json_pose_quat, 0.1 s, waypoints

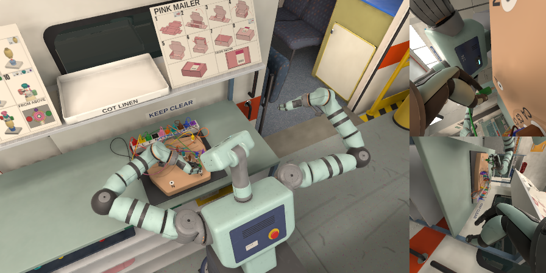R 479 -433 180, 74 -5 -67, 8 100 2, 16, tips 12 19 105, 12 59 105, 5 36 62. L 399 63 96, 7 -86 -51, 99 10 -3, 3, tips 14 -28 104, 14 -49 104, 6 -38 52. Base. Camera -220 322 1096, 58 -27 -76, -44 -90 -2
{"right": {"position": [0.479, -0.433, 0.180], "rotation": [0.404, 0.043, 0.914, -0.009], "gripper": 0.016, "thumb": [0.012, 0.019, 0.105], "index": [0.012, 0.059, 0.105], "middle": [0.005, 0.036, 0.062]}, "left": {"position": [0.399, 0.063, 0.096], "rotation": [0.355, 0.580, 0.649, -0.341], "gripper": 0.003, "thumb": [0.014, -0.028, 0.104], "index": [0.014, -0.049, 0.104], "middle": [0.006, -0.038, 0.052]}, "base": [0.000, 0.000, 0.000]}

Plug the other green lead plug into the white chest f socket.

{"right": {"position": [0.480, -0.433, 0.180], "rotation": [0.403, 0.037, 0.914, -0.007], "gripper": 0.017, "middle": [0.005, 0.037, 0.062]}, "left": {"position": [0.399, 0.063, 0.097], "rotation": [0.359, 0.577, 0.651, -0.338], "gripper": 0.000, "thumb": [0.015, -0.038, 0.101], "index": [0.016, -0.039, 0.100]}}
